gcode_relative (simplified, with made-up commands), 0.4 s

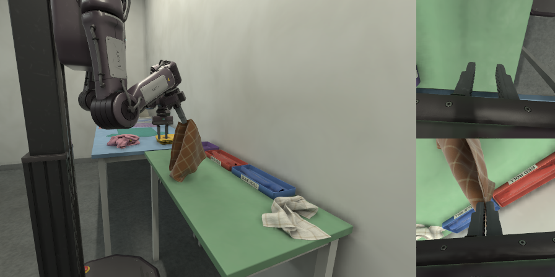R 359 -3 251, 45 1 -89, 43 88 22, 2. L 347 332 112, 0 -1 -100, -100 0 0, 30. Base. Camera 69 -855 365, 42 88 -21, 91 -42 3

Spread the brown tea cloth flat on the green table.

T1 G91 G1 X9.7 Y-32.1 Z-37.0 A-0.2 B2.8 C0.8 S0.0
